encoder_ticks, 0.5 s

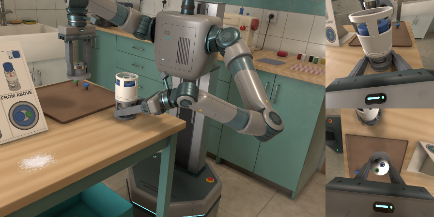R joints 118 28 -108 94 -66 85 -22, 619 -134 143, 0 0 -100, 99 -12 0, 59. L joints 41 43 -41 115 94 -54 148, 572 52 26, 17 -90 -41, -98 -18 0, 83. Torso joints 593. Base. Camera 1387 708 473, -79 -47 -38, -54 84 8
3387,2367,821,3114,1293,3009,1795,59,2518,2532,1586,3359,3117,1431,3730,83,593,0,0,2048

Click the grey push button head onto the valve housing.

3448,2224,838,3050,1385,3021,2108,49,2517,2532,1586,3358,3117,1432,3728,73,595,0,0,2048
